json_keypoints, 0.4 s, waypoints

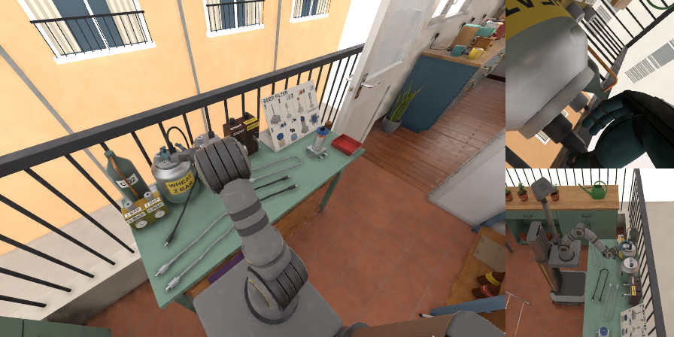R 632 21 1019, 100 0 -1, 0 100 1, 33, tips 13 17 104, 18 62 105, 3 62 105. Base. Camera 4 110 1490, 54 -42 -73, -61 -79 0
{"arm": {"points": [512.3, 20.2, 1020.2, 632.4, -5.7, 1018.8, 632.1, 47.3, 1019.3], "thumb": [12.5, 16.5, 104.1], "index": [17.9, 62.1, 105.2], "middle": [3.3, 62.0, 104.9]}, "base": [0.0, 0.0, 0.000]}

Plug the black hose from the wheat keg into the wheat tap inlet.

{"arm": {"points": [417.5, 54.8, 1034.1, 527.8, 20.1, 991.6, 535.0, 74.5, 1002.9], "thumb": [12.6, 14.5, 104.1], "index": [17.8, 63.8, 105.2], "middle": [3.3, 63.7, 104.8]}, "base": [0.0, -0.1, 0.000]}
